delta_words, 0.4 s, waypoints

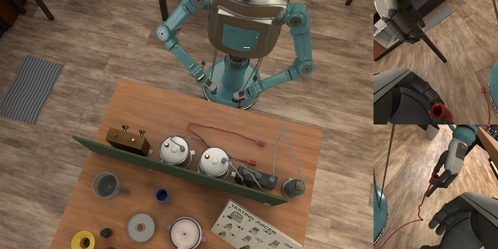R 65 1746 841, -5 99 14, 82 12 -56, 30, tips 15 24 124, 22 70 126, 4 69 125. L 258 1795 782, 12 99 4, 99 -13 7, 17, tips 15 -28 124, 21 -61 126, 5 -60 125. Base. Camera 2409, -5 94 32, 100 5 0

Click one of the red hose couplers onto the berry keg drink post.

R left 5 up 2 away 1 cw 3 tipright 2 open 8t500495500i499504500m500505500 L left 3 up 14 near 2 cw 1 close 15t502481494i499514495m500505498 B500500500
